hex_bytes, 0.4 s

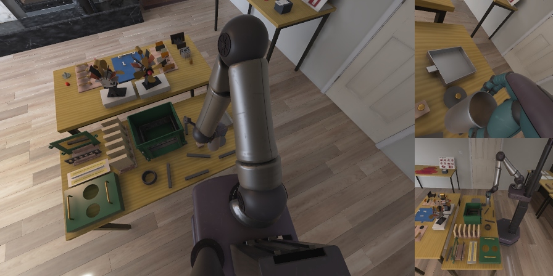R 36 768 419, 0 100 0, 58 0 82, 60, tips 15 9 124, 24 84 125, 7 84 125, -10 43 56, -22 41 51. Base. Camera 982, 0 88 47, 100 0 0

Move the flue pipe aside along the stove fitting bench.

53CBB38CF800800800880800800800800800800800800800800800800800800800800800800
